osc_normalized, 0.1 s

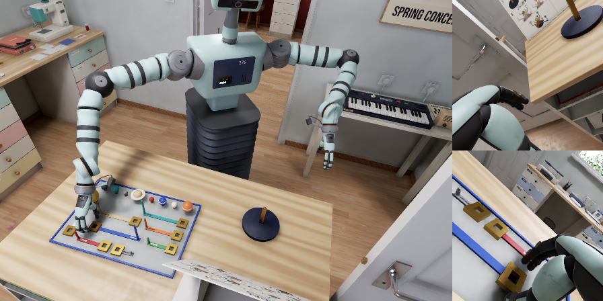R 422 -655 31, 8 10 -99, 80 -60 0, 43, tips 13 11 105, 20 67 105, 5 67 105. L 472 262 113, 0 0 -100, -96 29 0, 81, tips 13 10 103, 20 -89 104, 5 -90 105. Base. Camera 1076 -477 888, -67 32 -67, 37 92 7

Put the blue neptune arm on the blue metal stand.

[0.001, 0.001, -0.021, 0.000, 0.000, 0.000, -0.07, 0.000, 0.000, 0.000, 0.000, 0.000, 0.000, 0.000, 0.000, 0.000, 0.000, 0.000, 0.000, 0.000, 0.000, 0.000, -1.00, 0.000, 0.000, 0.000, 0.000, 0.000, 0.000, 0.000, 0.000, 0.000, 0.000, 0.000, 0.000]
